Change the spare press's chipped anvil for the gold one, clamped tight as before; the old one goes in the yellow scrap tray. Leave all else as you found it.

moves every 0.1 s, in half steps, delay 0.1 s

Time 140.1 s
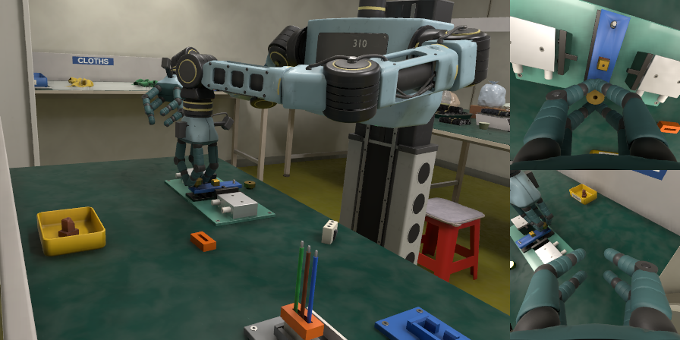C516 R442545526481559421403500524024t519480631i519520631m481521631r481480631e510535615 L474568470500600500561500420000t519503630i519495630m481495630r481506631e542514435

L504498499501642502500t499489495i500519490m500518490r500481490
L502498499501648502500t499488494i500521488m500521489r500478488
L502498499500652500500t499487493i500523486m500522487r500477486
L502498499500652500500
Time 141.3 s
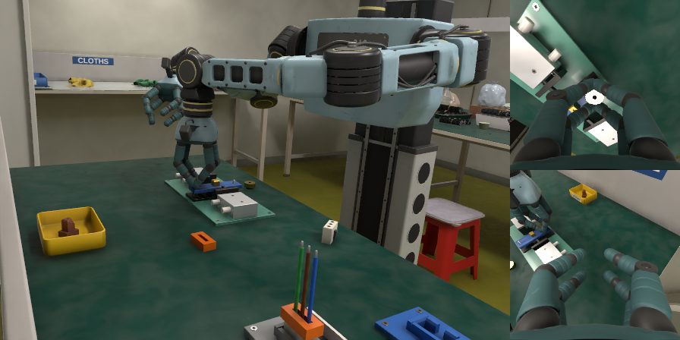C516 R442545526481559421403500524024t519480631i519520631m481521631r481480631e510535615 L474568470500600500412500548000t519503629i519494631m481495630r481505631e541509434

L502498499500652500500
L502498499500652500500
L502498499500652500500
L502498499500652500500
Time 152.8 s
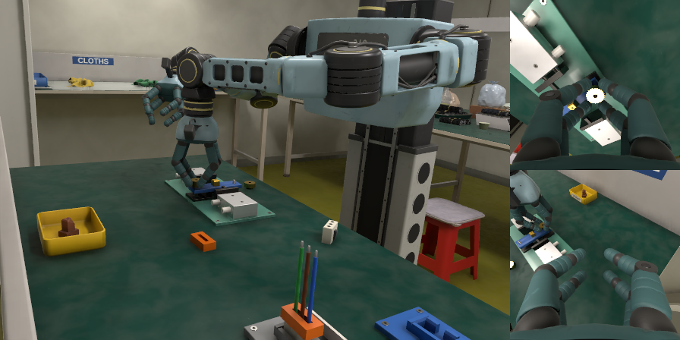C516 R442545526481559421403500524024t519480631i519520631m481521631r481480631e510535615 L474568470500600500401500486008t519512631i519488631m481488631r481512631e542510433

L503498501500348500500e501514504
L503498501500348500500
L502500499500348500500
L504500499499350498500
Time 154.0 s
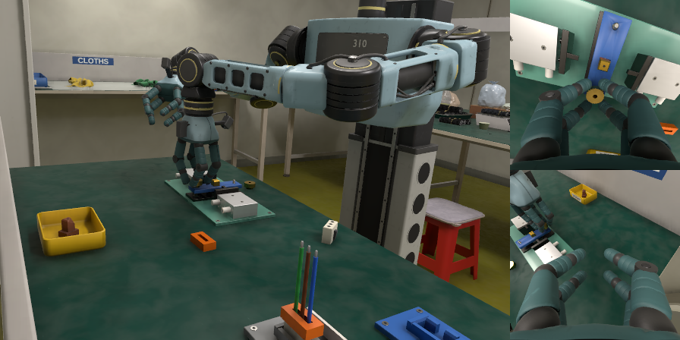C516 R442545526481559421403500524024t519480631i519520631m481521631r481480631e510535615 L474568470500600500572500430008t519512631i519488631m481488631r481512631e542515434

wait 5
L504500499
hold
hold
hold
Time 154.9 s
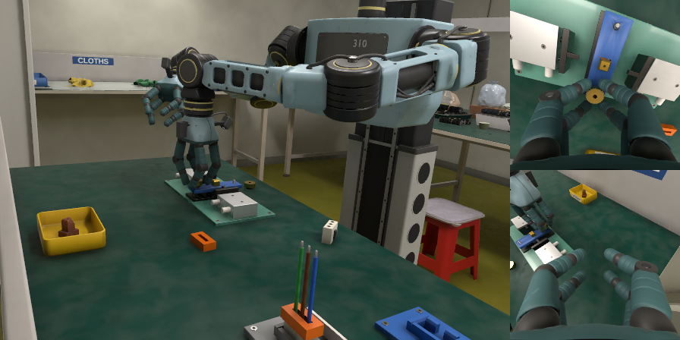C516 R442545526481559421403500524024t519480631i519520631m481521631r481480631e510535615 L474568470500600500572500430008t519512631i519488631m481488631r481512631e542515434

Lt500496500i500505500m500505500r500495500
hold
Lt500495500i500505500m500505500r500495500
Lt500495500i500505500m500505500r500495500
L502498499500502500500t500499500i500502499m500503499r500498499
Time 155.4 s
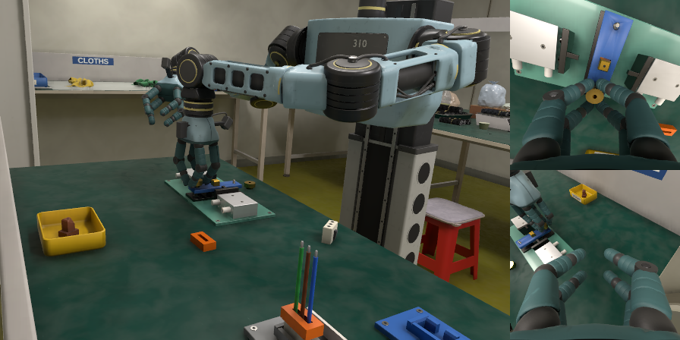C516 R442545526481559421403500524024t519480631i519520631m481521631r481480631e510535615 L474568470500600500572500430000t519508631i519492631m481492631r481508631e542515434

L502500499500510500500t500496498i500508496m500509496r500491496
L502500499500526500500t500492495i500514492m500515492r500486492
L504500501500566500500t500489495i500518491m500518491r500482491
L504498501501606502500
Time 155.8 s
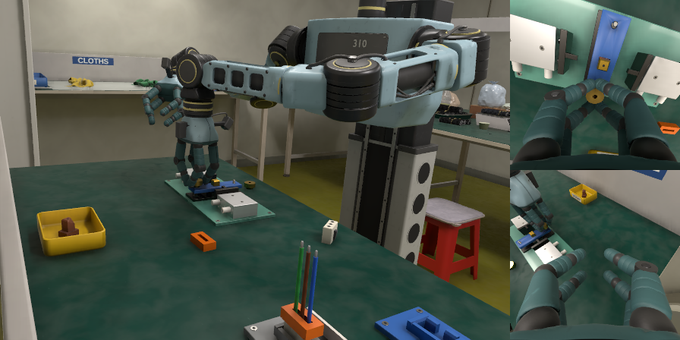C516 R442545526481559421403500524024t519480631i519520631m481521631r481480631e510535615 L474568470500600500565500424000t519506630i519494630m481494631r481506630e542514435

L504498499501636502500
L502498499500646500500t500489494i500519490m500518490r500481490
L503498501500650500500t499488493i500521488m500520488r500479488
L503498501500652500500t499488493i500521487m500522486r500477486
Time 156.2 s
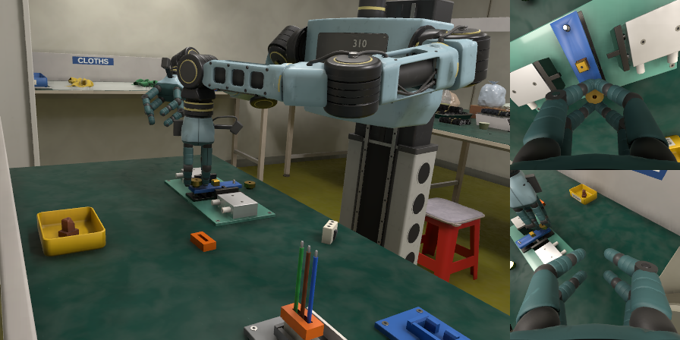C516 R442545526481559421403500524024t519480631i519520631m481521631r481480631e510535615 L474568470500600500483500401000t519503629i519496630m481495630r481506631e542512434

L503498501500652500500m500522487
L504498499500652500500r500479487
L504498499500652500500
L502498499500652500500
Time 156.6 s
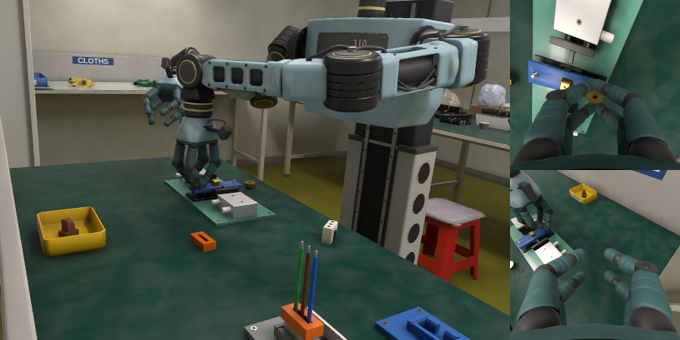C516 R442545526481559421403500524024t519480631i519520631m481521631r481480631e510535615 L474569470500600500412500452000t519503629i519496630m481497630r481504630e542510434

L502498499500652500500
L502496499500652500500
L504498499501652502500
L504498499501652502500
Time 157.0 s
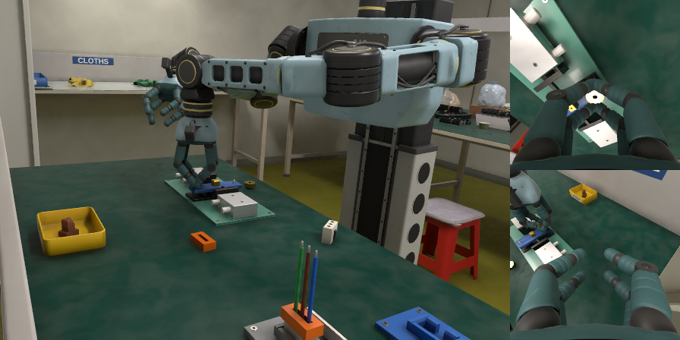C516 R442545526481559421403500524024t519480631i519520631m481521631r481480631e510535615 L474569470501600500404501528000t519503629i519496630m481497629r481504630e541509434

L504498499500652500500
L502498499500652500500
L503498501500652500500
L502498499502652499500
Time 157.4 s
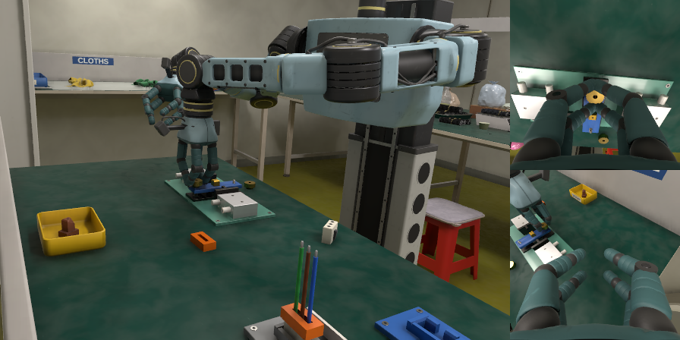C516 R442545526481559421403500524024t519480631i519520631m481521631r481480631e510535615 L474569470500600500461500592000t519503629i519496630m481498629r481504630e541508434

L502498499500652500500
L503498501500652500500
L504498501500652500500
L504498499502650499500
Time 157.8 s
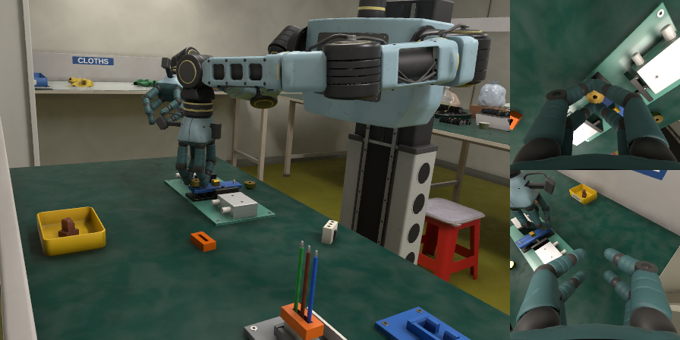C516 R442545526481559421403500524024t519480631i519520631m481521631r481480631e510535615 L474569470500600499557500582000t519503629i519496630m481498629r481504630e541507434

L502498499502650499500
L502498499500652500500
L504498499500652500500
L504498499500644500500r500478487
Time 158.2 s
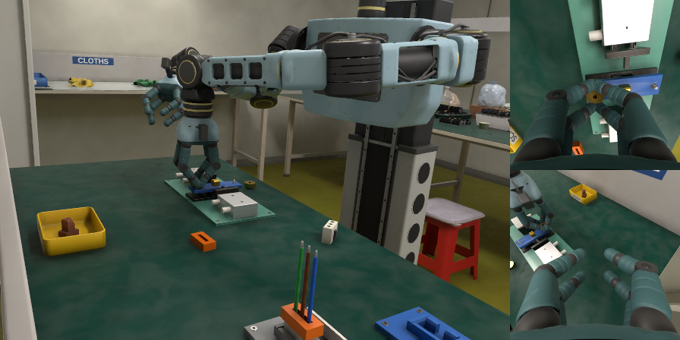C516 R442545526481559421403500524024t519480631i519520631m481521631r481480631e510535615 L474569470500600500598500518000t519502628i519496630m481498629r481505630e541506433

L504498499500602500500
L504498499500554500500
hold
Lt500493497i500515492m500513493r500485492
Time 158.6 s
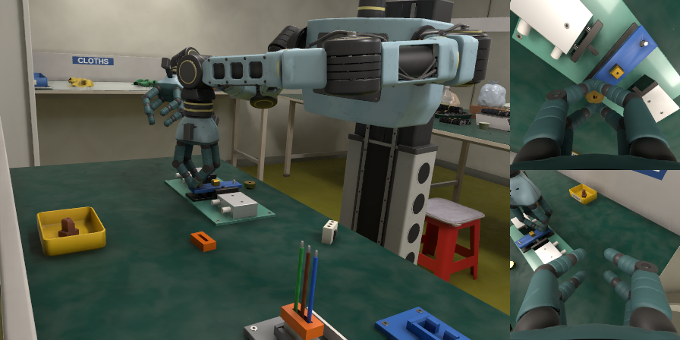C516 R442546526481559421403500524024t519480631i519520631m481521631r481480631e510535615 L474569470500600500593500463000t519502628i519496630m481498629r481505630e541506433

Li500516491m500514492r500483491
Lt500491496i500519490m500516491r500481490
L502498499500494500500t500493497i500517491m500514492r500483491
L503498501500484500500t500499500i500507496m500505497r500492496
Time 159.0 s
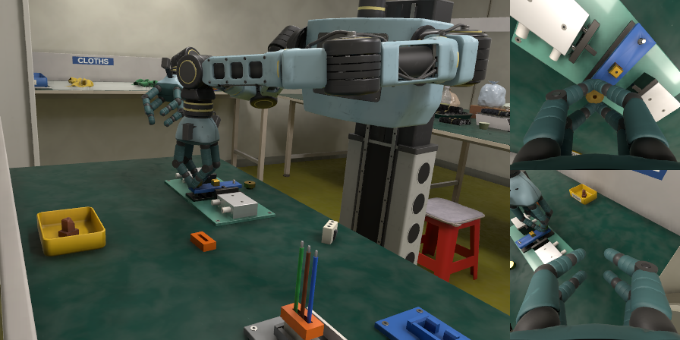C516 R442545526481559421403500524024t519480631i519520631m481521631r481480631e510535615 L474569470500600500593500464000t519503629i519496630m481498629r481505631e541506433

L503498501500454500500t499507502i500497500m500494501r500503500
L504498499500414500500t499509502i500492501m500490502r500508501e499508503
L504498499501380502500t499509502i500491502m500490502
L504498499501362502500t500506501i500491502m500492501r500509501
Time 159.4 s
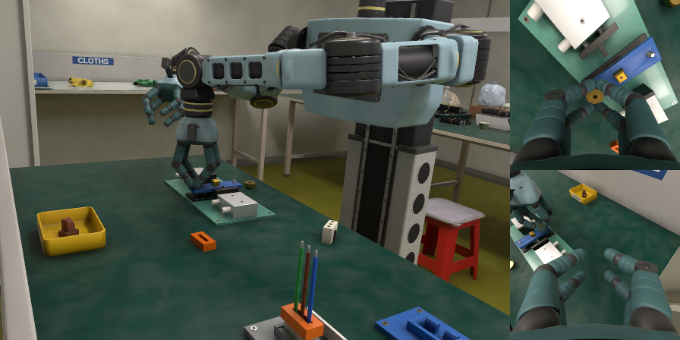C516 R442545526481559421403500524024t519480631i519520631m481521631r481480631e510535615 L474569470500600500600500504004t518511631i519491631m481490631r481510631e541506433

L502498499500356500500t500502500m500497500r500504500
L502498499500354500500t500499500i500499500m500500499r500501500
L503498501500354500500t500499500m500501500r500499500
L503498501498354501500
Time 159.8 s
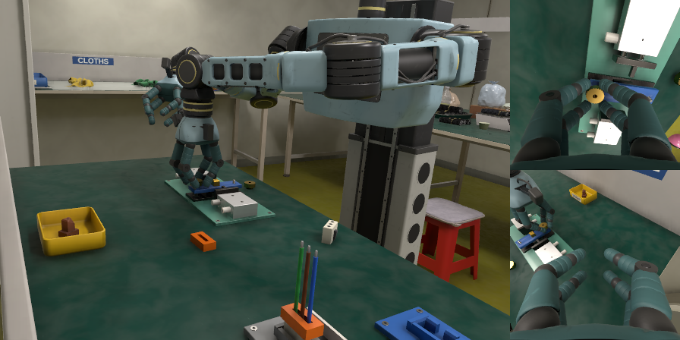C516 R442545526481559421403500524024t519480631i519520631m481521631r481480631e510535615 L474568470500600500554500584009t518512631i519487631m481487631r481513631e541507433

L503498501498354501500
L502500499500354500500
L504500499500354500500
L504500499500354500500e501512502
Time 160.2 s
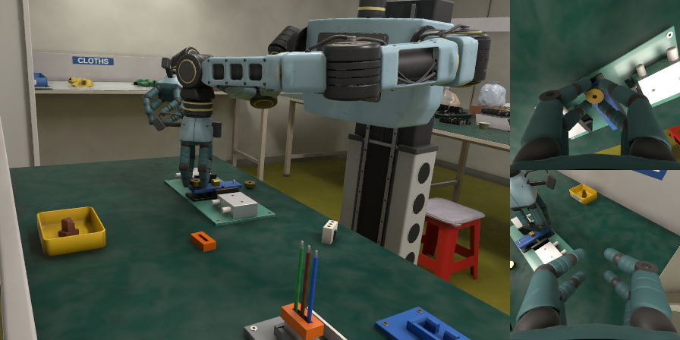C516 R442545526481559421403500524024t519480631i519520631m481521631r481480631e510535615 L474569470501600500471500596009t518512631i519487631m481488631r481512631e541508434

L504498501498354501500
L503498501498354501500
L503498501500354500500
L502500499500354500500
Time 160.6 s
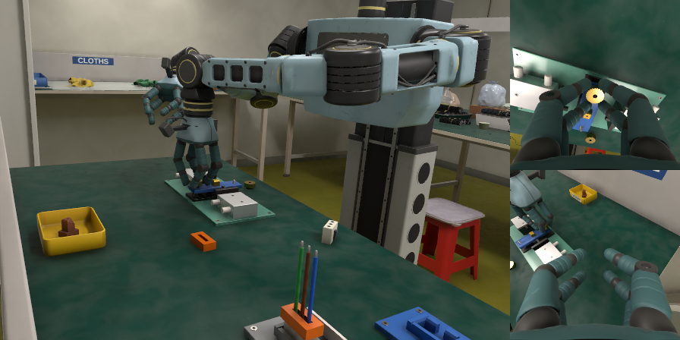C516 R442545526481559421403500524024t519480631i519520631m481521631r481480631e510535615 L474568470500600500413500550009t518512631i519487631m481488631r481512631e541509434

L504500499500354500500
L504498499498354501500
L502498499500354500500
L502498499500354500500
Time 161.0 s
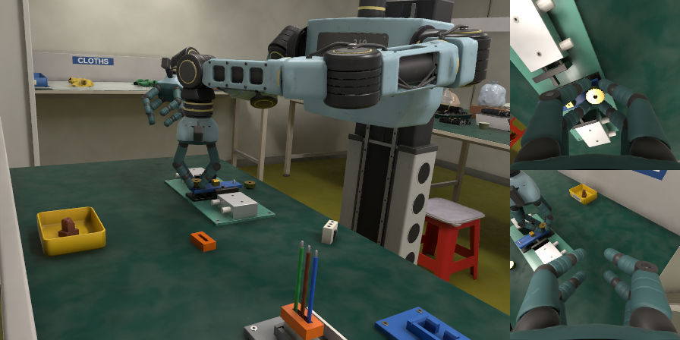C516 R442545526481559421403500524024t519480631i519520631m481521631r481480631e510535615 L474568470500600500406500467009t518512631i519487631m481488631r481512631e542510434

L502500499500354500500
L503500501500354500500e501516504
L503498501500354500500
L503498501500354500500
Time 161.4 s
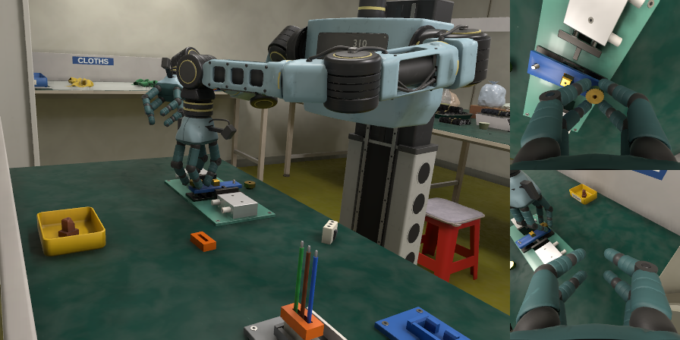C516 R442546526481559421403500524024t519480631i519520631m481521631r481480631e510535615 L474569470500600500464500407009t518512631i519487631m481488631r481512631e542512434

L504498499500380500500
L504500499500426500500
L504500499
hold
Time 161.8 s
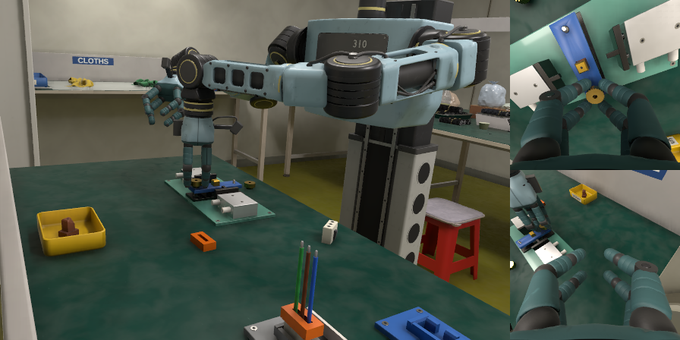C516 R442545526481559421403500524024t519480631i519520631m481521631r481480631e510535615 L474569470500600500517500401009t518512631i519487631m481488631r481512631e542514434

L502498499500498500500
hold
Lt500494500i500506500m500505500r500495500
hold
Lt500494500i500506500m500505500r500495500
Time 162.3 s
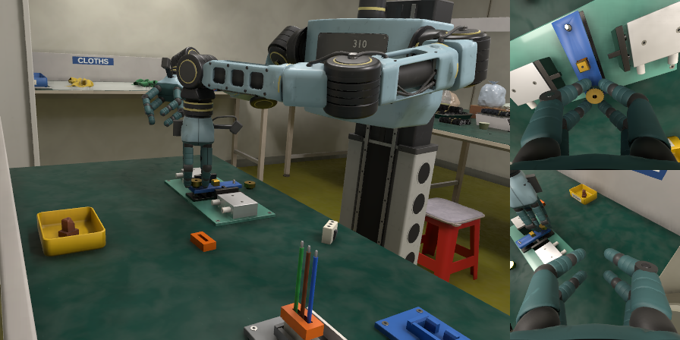C516 R442545526481559421403500524024t519480631i519520631m481521631r481480631e510535615 L474568470500600500517500402001t518508632i519491631m481491631r481509631e542513434

Lt500499500i500505500m500505500r500495500
Lt500495498i500507497m500507497r500494497
Lt500489495i500514493m500514493r500486493
L503500501500502500500t500486493i500518490m500518490r500483490
L503498501500510500500m500517491r500484492
